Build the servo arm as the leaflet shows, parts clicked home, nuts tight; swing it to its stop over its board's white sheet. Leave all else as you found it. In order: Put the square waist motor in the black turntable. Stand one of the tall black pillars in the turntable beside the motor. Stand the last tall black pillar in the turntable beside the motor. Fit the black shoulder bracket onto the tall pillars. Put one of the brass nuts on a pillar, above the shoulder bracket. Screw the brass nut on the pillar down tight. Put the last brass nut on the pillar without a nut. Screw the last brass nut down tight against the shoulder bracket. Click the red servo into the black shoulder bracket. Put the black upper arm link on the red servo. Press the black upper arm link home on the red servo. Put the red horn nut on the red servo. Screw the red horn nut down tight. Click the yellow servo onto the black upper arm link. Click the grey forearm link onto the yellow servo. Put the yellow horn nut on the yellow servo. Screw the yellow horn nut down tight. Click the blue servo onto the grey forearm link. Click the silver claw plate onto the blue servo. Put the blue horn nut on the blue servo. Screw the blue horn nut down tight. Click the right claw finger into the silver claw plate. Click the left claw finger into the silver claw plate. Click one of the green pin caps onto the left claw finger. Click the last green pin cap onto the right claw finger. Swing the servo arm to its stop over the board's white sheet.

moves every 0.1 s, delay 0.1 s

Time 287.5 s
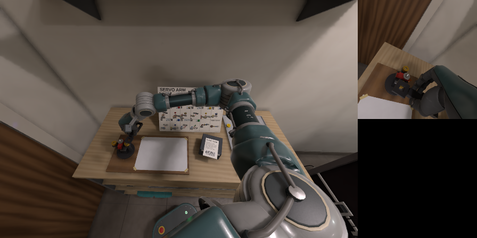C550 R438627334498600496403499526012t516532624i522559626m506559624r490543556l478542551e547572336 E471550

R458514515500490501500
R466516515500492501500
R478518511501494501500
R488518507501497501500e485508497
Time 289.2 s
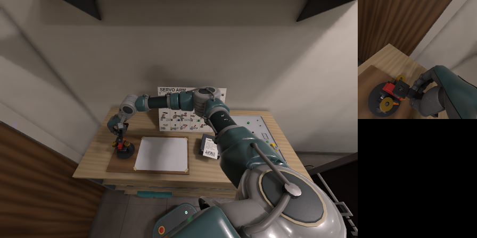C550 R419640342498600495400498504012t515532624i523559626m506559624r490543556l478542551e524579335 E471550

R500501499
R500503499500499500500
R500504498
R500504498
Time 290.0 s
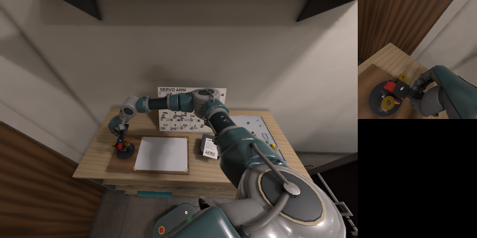C550 R419643342498600495400498503012t515532624i523559626m506560625r490543556l478542551e524581335 E471550

hold
R500501498
hold
hold
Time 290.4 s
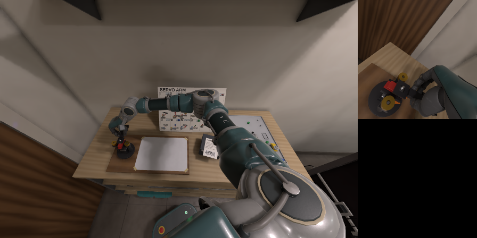C550 R419643342498600495400498503012t514532624i523559626m506560625r490543556l478542551e524581335 E471550

R500500499
R500500500
R499500499
R498500498
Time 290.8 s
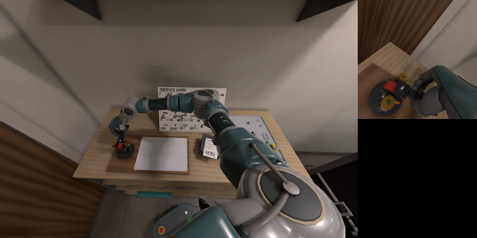C550 R419643343498600495400498503012t514532624i523559626m506560625r490543556l478542551e524581335 E471550

R498500497
R499499496
R501499496
R502500497t505528489
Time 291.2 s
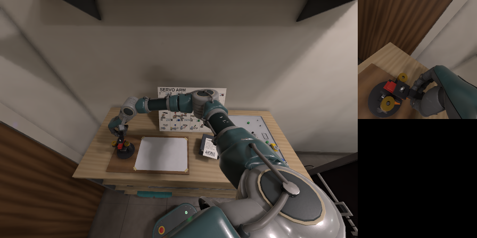C550 R419643342498600495400498503012t513532624i523558626m506560625r490543556l478542551e524581334 E471550

R502500499
R502500500
hold
R500500501
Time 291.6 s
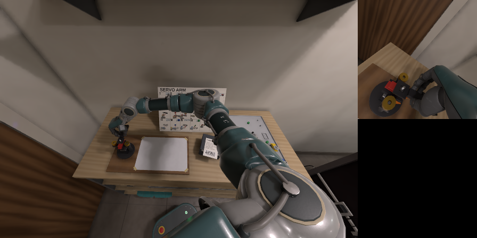C550 R420643342498600495400498503012t514532624i523559626m506560625r490543556l478542551e525581335 E471550

R499500500
hold
R499500498
hold
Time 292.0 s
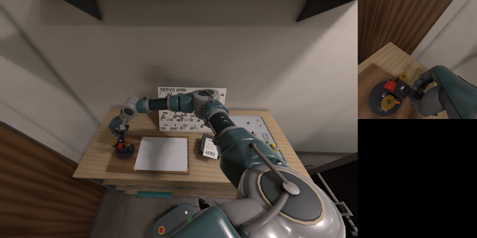C550 R419643342498600495400498504012t514532624i523559626m506560625r490543556l478542551e524582335 E471550

hold
R499500499
R499500501
R499500500
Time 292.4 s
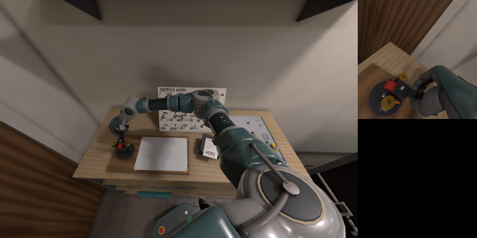C550 R419643343498600495400498503012t514532624i523558626m506560625r490543556l478542551e524582335 E471550

R498500498
R498500496
R499500495
R500500495
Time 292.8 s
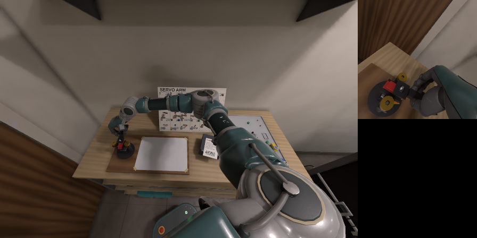C550 R419643343498600495400498503012t514532624i523558626m506560625r490543556l478542551e524582334 E471550

R502501496
R503501497
R503501498
R502500500
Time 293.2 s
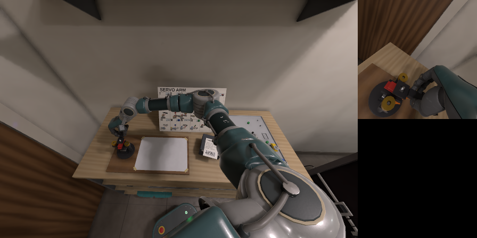C550 R419643342498600495400498503012t514532624i523558626m506560625r490543556l478542551e524582334 E471550

R501500501
R500500500
R498500499
hold
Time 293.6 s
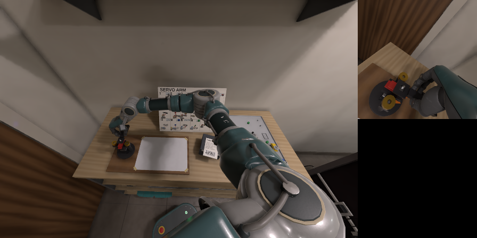C550 R420643342498600495400498503012t515532624i523559626m506560625r490543556l478542551e525582335 E471550

hold
hold
R500498498
R500497498
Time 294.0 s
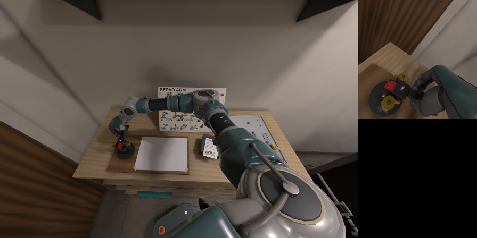C550 R419643342498600495400498503012t514532624i523559626m506560625r490543556l478542551e524582335 E471550

R500497499
hold
hold
hold
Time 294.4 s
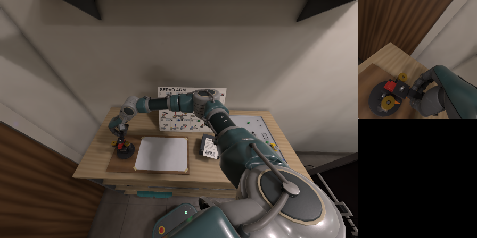C550 R419643342498600495400498503012t514532624i523559626m506560625r490543556l478542551e525581335 E471550

R499499498501503500500
R498498498502505500500
R499498497502503500500
R499500498
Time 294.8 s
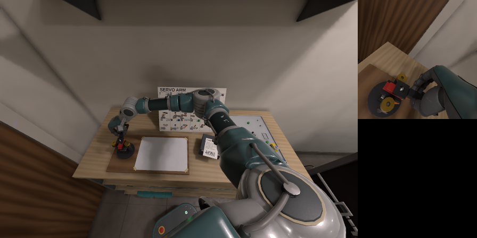C550 R419642342498600497400498508012t514532624i523559626m506560625r490543556l478542551e525581335 E471550

hold
R500502498e500499500
R500502498e500499500
R500501499e499500500
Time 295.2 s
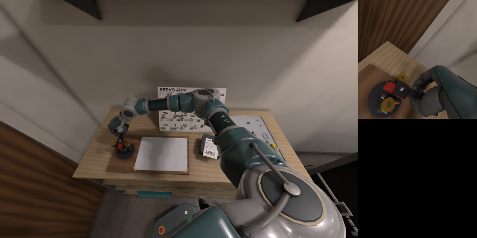C550 R419643342498600497400498508012t514532624i523559626m506560625r490543556l478542551e524581335 E471550

R499502499
R499502498
R500502498
hold
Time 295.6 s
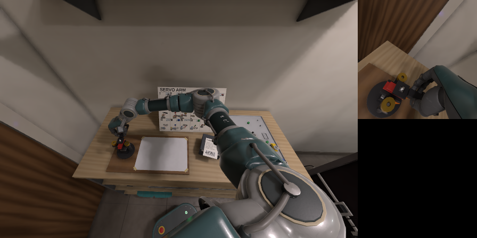C550 R419644342498600497400498508012t514532624i523559626m506560625r490543556l478542551e524580335 E471550

hold
Rt504522493i498487496m500491496
Rt501508498i500496499m500497499
Rt500499500i500501500m500501500
Rt500499500m500501500
Rt500498500i499502500m500502500
Rt500498500i500502500m500502500
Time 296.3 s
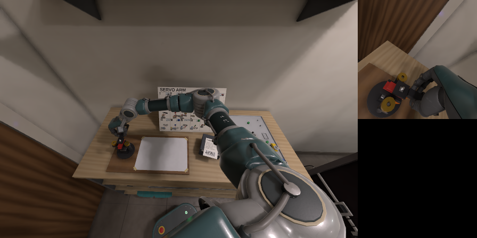C550 R419644342498600497400498508016t514530625i523561626m506562625r490543556l478542551e524581335 E471550

Rt500495500i500507500m500506500r500499501l500499501
Rt501494500i500508499m500507500r500500503
Rm500505500r500499504l501498505
Rt501498500i500503500r500497505l500499504
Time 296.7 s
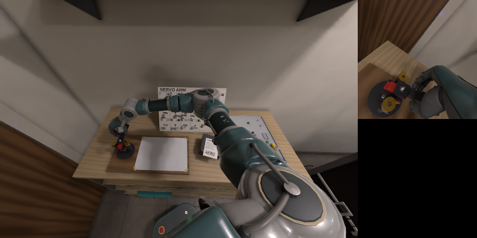C550 R419644342498600497400498508028t514525625i523568626m506568625r490543558l478541552e524581335 E471550

Ri501501500r500498506l501498504
Rr500500504l501498503
R499498498r500501503l501499503
R499493498r500500502
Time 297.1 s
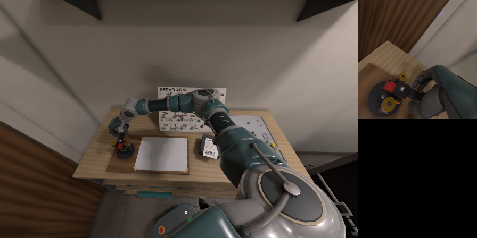C550 R419644342498600497400498508030t515524625i524569625m506569625r490541564l479538557e524581335 E471550

R500487496
R500484490501499499500l500500501
R500485483502498499500
R500489479502498498500l500501501
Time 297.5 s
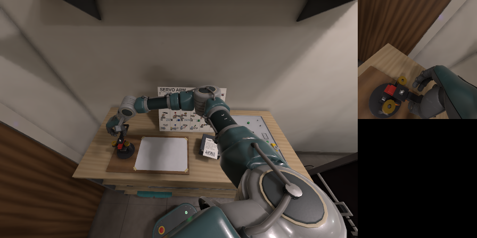C550 R419638340498600498400498507030t515524625i524569625m506569625r490540566l479538559e525578335 E471550

R500494479502498498500
R500498486
hold
hold
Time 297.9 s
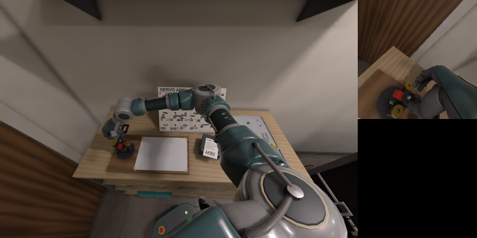C550 R419636333500600500400500505030t515524625i524569625m506569625r490540566l479539559e524577336 E471550

hold
R499503498t500506500i500495500m500496500
R499506498
R500507498t500506500i500495500m500495500
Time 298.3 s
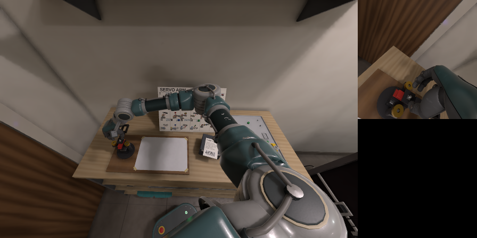C550 R419637333500600500400500505026t515526625i524567625m506567625r490540566l479539559e524577336 E471550

R500507499t500505500i500495500m500495500
R500507499t500503499i500499500m500499500
R500506498t501512496i499494498m500495498r500500499l500500499e498500500
R500506498t500503499i500498499m500499499r500500501l500499500
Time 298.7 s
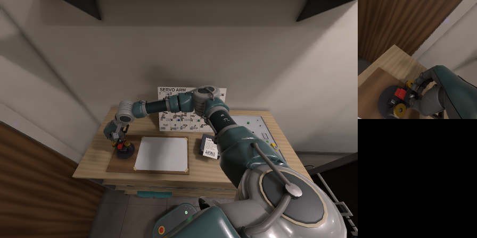C550 R419640333500600500400500505015t515532624i524563625m506563625r490540566l479539559e524579335 E471550

R499505499t501510497i499494498m500495498r500500499l500500499
R499506499t501515495i499492498m500492497r500500497l501500497
R499506498t502520492i498490497m500490496
R499507498501499500500t502516494i499494498m500494498r500500497
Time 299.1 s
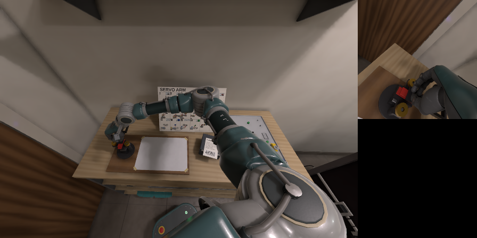C550 R419643334500600500400500505000t516541622i523555623m506556622r490540564l479539557e523579335 E471550

R498510498t499489503i501508503m500507504r500500502l500500502
R497512499t498485504i502511504m500510505l500500502
R497515499t498483505i502512504m501511505
R500516498t498485504i502512503r500500502l500500502
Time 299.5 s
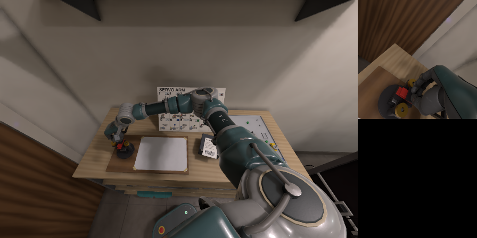C550 R417643334499600501400499504007t516537623i523557624m506559625r491540565l479539558e522580336 E471550

Rt498486504i502511503
Rm500505502
R503517499t499486503i500499500
R504517499t499486503i499495499m500502501
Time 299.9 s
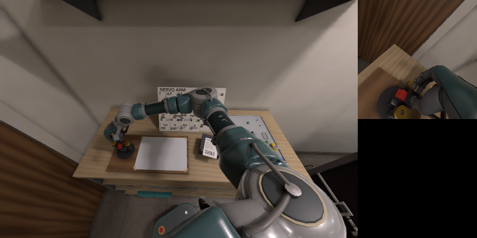C550 R417643334499600501400499504016t515535624i525567627m507564626r491540566l479539560e522580336 E471550

R504513499t499486503i499494499m500497499
R504509499i499497499
R504505499t499485503m500497499
R504502499t500485502
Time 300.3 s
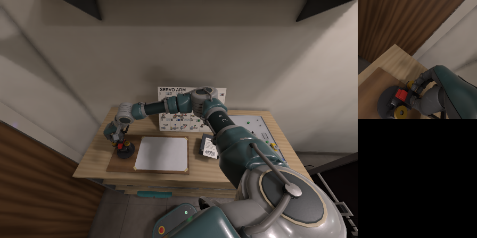C550 R418642334500600501400500504013t515534624i524561626m506562626r491540566l479539560e522579336 E471550

R504499499
R503494499t500493501
R501486498t500508499
R499481498500500500500t500511498
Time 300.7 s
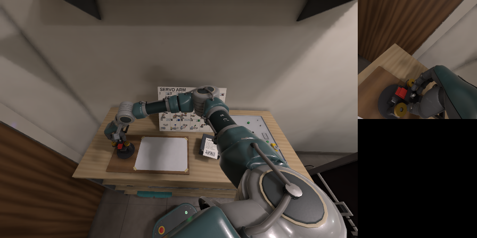C550 R419641334500600501400500504026t514521626i523561625m506561626r491540566l479539560e524579335 E471550

R499487498t500510498
hold
hold
hold
R516500496500501500500t500495500i500506500m500506500
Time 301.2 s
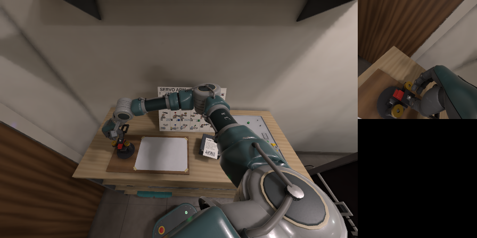C550 R419636333500600501400500504015t515532624i523561625m506561626r491540566l479539560e524576336 E471550

R533502493t500489500i500511500m500511500e531498502
R545503491500501500500e542497501
R550503489500501500500e547498498
R552504488500502500500e550498495
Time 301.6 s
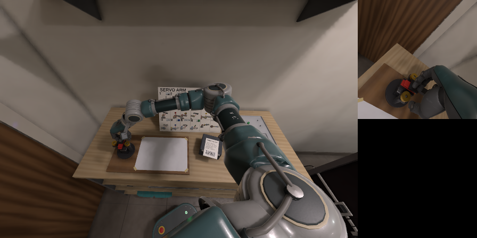C550 R431637332500600501400500505032t515524624i523570625m506570626r491540566l479539560e536576337 E471550

R553505488
R554505488499501499500
R554504488499502499500
R553505488
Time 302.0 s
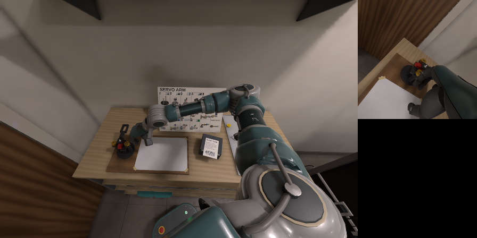C550 R455639327500600501400500508036t515521624i523572625m506572626r491540566l479539560e559575333 E471550

R553505488500501499500
R553505489500501500500
R553505489500502500500
R553505488
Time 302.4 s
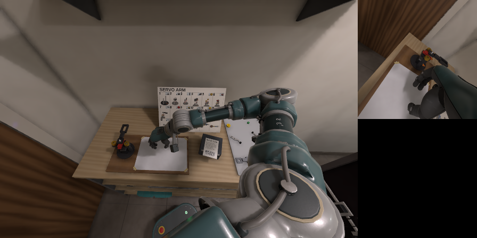C550 R478641323500600501400500510037t515521624i523572625m506572626r491540566l479539560e581572322 E471550

R553505488500501499500
R553506488500502499500
R553506489499502500500
R554506489499502500500
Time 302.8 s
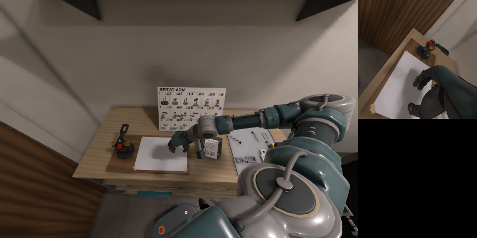C550 R502644318501600502401500513037t515521624i523572625m506572626r491540566l479539560e600564305 E471550

R554506488
R553506487500501500500e520474454
R553507488500502499500e516476455
R553508489500502499500e512482456
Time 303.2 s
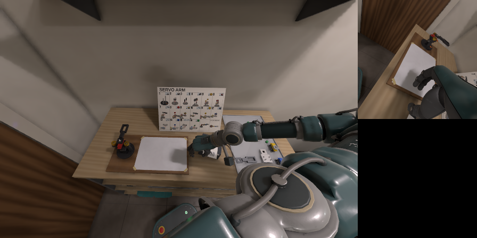C550 R526646314500600501401500515037t515521624i523572625m506572626r491540566l479539560e612553285 E471550

R553509489e510489455
R553508490500501500500
R553508489
R552509489500501499500
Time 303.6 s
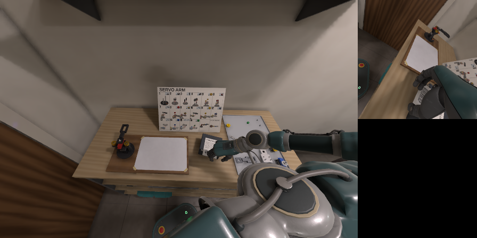C550 R550650309500600500402500517037t515521624i523572625m506572626r491540566l479539560e616547265 E471550

R551510489500501499500
R551511490500501500500
R550513490500501500500
R545515491499501499500
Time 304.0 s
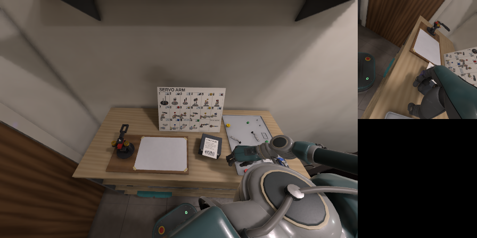C550 R573654305499600501402499519037t515521624i523572625m506572626r491540566l479539560e617551247 E471550

R538516493499501499500
R525518496
R513519498
R505512499
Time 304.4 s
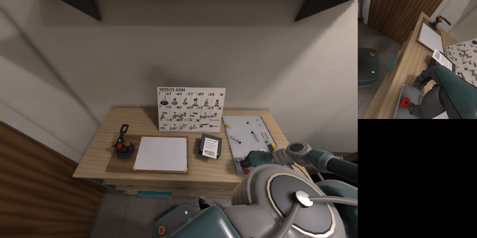C550 R590663302499600500402499521037t515521624i523572625m506572626r491540566l479539560e616558243 E471550

hold
hold
hold
hold
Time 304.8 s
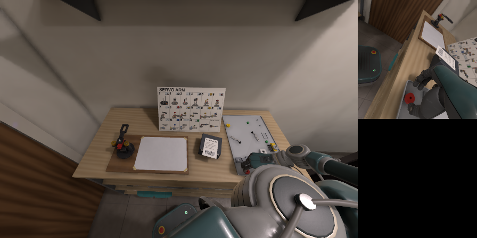C550 R591665301500600500402500521037t515521624i523572625m506572626r491540566l479539560e617559243 E471550

hold
R498500501
R498500502
R498500502
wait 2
